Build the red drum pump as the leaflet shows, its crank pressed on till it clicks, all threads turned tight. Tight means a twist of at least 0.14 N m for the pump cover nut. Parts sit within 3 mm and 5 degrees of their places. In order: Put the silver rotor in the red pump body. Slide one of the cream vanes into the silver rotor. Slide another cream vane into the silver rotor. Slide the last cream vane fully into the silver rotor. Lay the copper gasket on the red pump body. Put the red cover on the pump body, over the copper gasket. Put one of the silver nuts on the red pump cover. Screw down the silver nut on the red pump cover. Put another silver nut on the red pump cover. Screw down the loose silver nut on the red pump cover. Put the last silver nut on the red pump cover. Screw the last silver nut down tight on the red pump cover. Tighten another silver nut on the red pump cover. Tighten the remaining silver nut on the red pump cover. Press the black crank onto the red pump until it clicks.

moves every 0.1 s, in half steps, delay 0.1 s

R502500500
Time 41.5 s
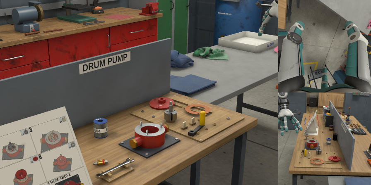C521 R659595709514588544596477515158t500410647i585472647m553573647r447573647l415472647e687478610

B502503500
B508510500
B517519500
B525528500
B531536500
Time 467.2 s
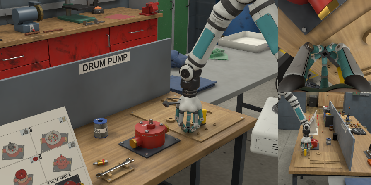C521 R551685638500600500571500570026t500483645i517496645m514518645r486518645l483496645e595538601

R502474500
R502484500
hold
hold
hold
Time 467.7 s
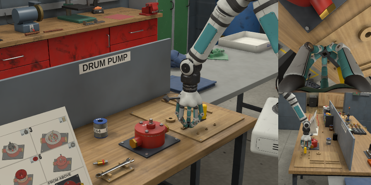C521 R551680638499600500571500570026t500483645i517496645m514518645r486518645l483496645e597536599

hold
hold
Ri456510455
hold
Rr529465459l547508451
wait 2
R482464488502500498500
R462430479
R447424471502498498500
R437438467
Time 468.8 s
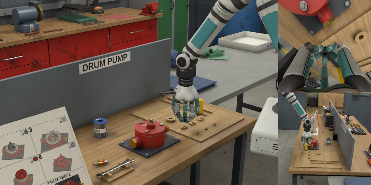C521 R545671634500600501571499570025t500483645i517496645m514518645r486518644l483496645e599533595

R427452463500498498500t500535470i455509455m470463456r529465460
R419462459500496496500
R417474457
R419482457502498498500
R429488461
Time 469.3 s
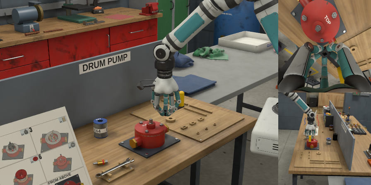C521 R523661624503600501569497572025t500483645i517496645m514518645r486518644l483496645e594534589

R443494469500498500500
R462498481
R478498488500498500500
R492498494
hold
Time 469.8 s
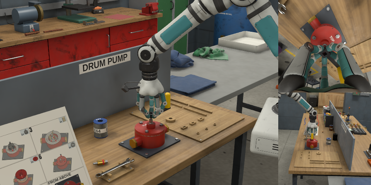C521 R511660617504600502568496573025t500483645i517496645m514518645r486518644l483496645e586538587

Rm470464457r529466461l547507451
hold
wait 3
R504496504
hold
hold
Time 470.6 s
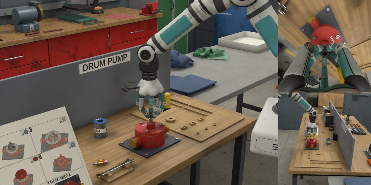C521 R511660618503600501568497574025t500483645i517496645m514518645r486518644l483495645e586538588

hold
R502506500t501536469i455508455m469464457r530467461
R502512500
R502512500
R502508500
R502506500t501536469l548506450
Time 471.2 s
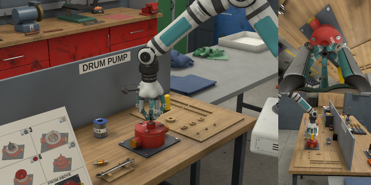C521 R511663617504600501568497573025t500483645i517496645m514518645r486518645l483496645e585539588

R502502502
hold
hold
hold
R502504500
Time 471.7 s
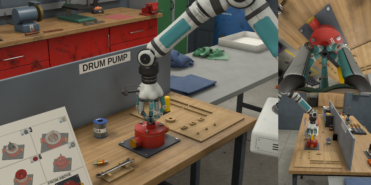C521 R511664618503600501568497573025t500483645i517496645m514518645r486518644l483495645e584539588

R502510500
R502512500
R504512500
R504512500
R504514500
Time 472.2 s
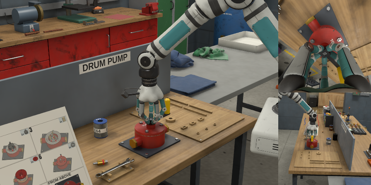C521 R511667618503600502568497573025t500483645i517496645m514518645r486518644l483495645e583540589

R502518500t501536469i454507455m469465457r531468462
R502524500t500535471i456513455m471462456r527463458l545513452
R504526500
R504526500
hold
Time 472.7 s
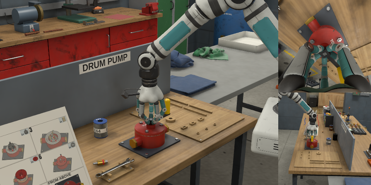C521 R511667618503600502568496573026t500484645i517497644m514518645r486518644l483497645e583541589

hold
R504516500
R504508500
R504502500
R504498500
hold
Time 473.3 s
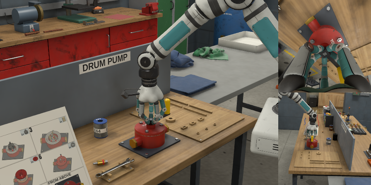C521 R511667617503600502568496574025t500484645i517497644m514518645r486518645l483497645e583541589

hold
R502496500
hold
R502494502
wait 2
R502496500502506498500
R502498500502510498500
R502498502500506500500
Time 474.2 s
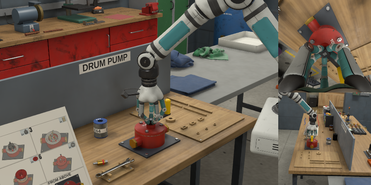C521 R511667617504600502570496572025t500484645i517497644m514518645r486518645l483497645e583540589

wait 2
Rt500520488i473507481m483477482r517478483l528507480
Rt500499500i499500500m500499500r500499500l501500500
Ri500500501m500500501r500500501l500500501
Ri500500499m501500500r500500499l500500499
Rt500500499i500500499m500500499r500500499l501500499
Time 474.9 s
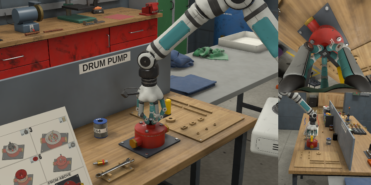C521 R510667618504600502571496570029t500481645i519496646m515520646r485520646l480496647e583540589

R504502500t500500499i500500499m500500499r500500499l500500499
Rt500495499i504499499m502503499r498503499l497499499
Rt500489500i510496500m505508500r495508500l490495499
Rt500488501i512494501m506509500r494510501l489494500
Rt500493502i507496502m504506501r496506502l493496501
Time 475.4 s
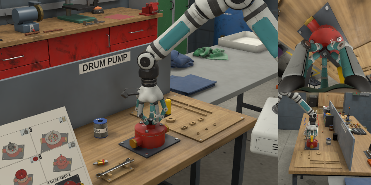C521 R511667617504600502571496570042t500474645i525494645m518524645r482524645l475494645e583541589

Rm500501501r499501501
Rm498498501r501498501
Rr502498500
Rm498498500r502498500
Rr502498500
R502492502
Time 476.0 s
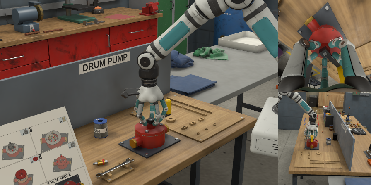C521 R511667617504600502571496570048t500469647i530491646m519526646r481527646l470491646e583541589

R502482502
R502472500
R504462500
R502454500
R502450502
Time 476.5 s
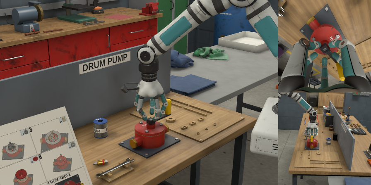C521 R511660617504600502571496570046t500469647i530491646m518525646r482525646l470491646e586539588

R502458502
R504470502
R504482500
hold
hold
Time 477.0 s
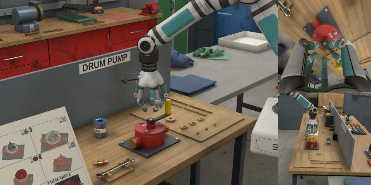C521 R511652617504600502571496570046t500469647i530491646m518525646r482525646l470491646e590536586

hold
R500474502500500506500
R498450502502500510500
R500448504506500518500
R496458504508500528500
R492464504511500534500
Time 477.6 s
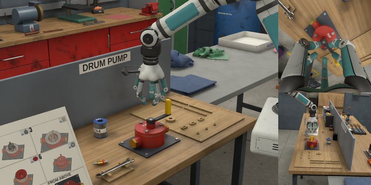C521 R510644618496600504571500570046t500469647i530491646m518525646r482525646l470491646e596532584

R492468506513500538500
R490470506515500542500
R490470506515500542500
R492472504513500536500
R494478504511500530500
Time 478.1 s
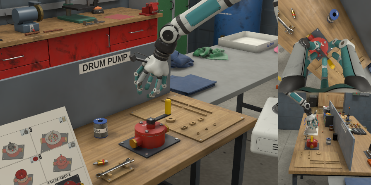C521 R505635619461591516568516572046t500469647i530491646m518525646r482525646l470491646e612526578

R496484504506498522500
R498490504504498514500
R500494502502500508500
R502498500
hold
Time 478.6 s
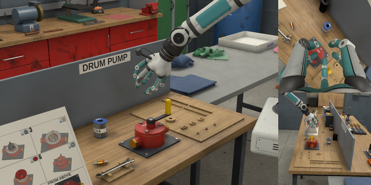C521 R503631620445581522564524573046t500469647i530491646m518525646r482525646l470491646e617525576

hold
hold
hold
hold
hold
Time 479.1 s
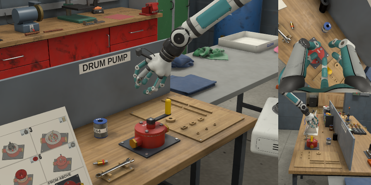C521 R503631620445581522564524573046t500469647i530491646m518525646r482525646l470491646e617525576

hold
hold
hold
hold
hold
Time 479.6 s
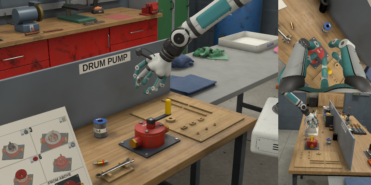C521 R503631620445581521564524573046t500469647i530491646m518525646r482525646l470491646e617525576

done
